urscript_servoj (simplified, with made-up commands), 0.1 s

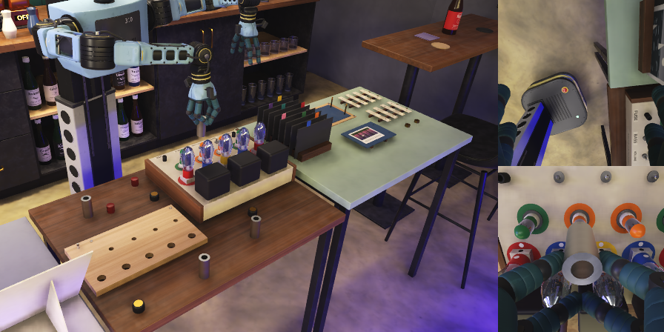R joints 99 14 -101 85 92 -80 -5, 506 -8 221, 14 -3 -99, 25 97 1, 21, tips 19 -18 130, 19 20 131, -19 6 126, -19 -4 126. L joints 101 90 -85 117 -83 104 6, 372 400 305, 0 0 -100, 93 -37 0, 112, tips 19 66 131, 19 -66 131, -19 -66 131, -19 66 131. Torso joints 732. Base. Camera 1388 -1096 952, -45 71 -54, 82 57 7
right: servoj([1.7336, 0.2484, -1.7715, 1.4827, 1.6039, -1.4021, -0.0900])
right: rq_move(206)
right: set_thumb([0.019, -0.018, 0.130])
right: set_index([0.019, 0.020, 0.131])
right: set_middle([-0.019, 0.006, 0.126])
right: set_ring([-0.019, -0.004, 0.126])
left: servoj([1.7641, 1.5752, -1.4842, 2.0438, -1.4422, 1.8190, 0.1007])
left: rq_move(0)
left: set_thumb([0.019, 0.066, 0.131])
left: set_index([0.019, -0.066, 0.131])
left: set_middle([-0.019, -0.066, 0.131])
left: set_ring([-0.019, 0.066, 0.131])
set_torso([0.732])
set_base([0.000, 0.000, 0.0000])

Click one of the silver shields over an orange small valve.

right: servoj([1.6895, 0.2605, -1.7825, 1.4527, 1.5806, -1.3536, -0.1235])
right: rq_move(240)
right: set_thumb([0.018, 0.010, 0.115])
right: set_index([0.018, -0.022, 0.103])
right: set_middle([-0.019, -0.020, 0.108])
right: set_ring([-0.019, 0.021, 0.108])
set_base([0.000, 0.000, -0.0002])
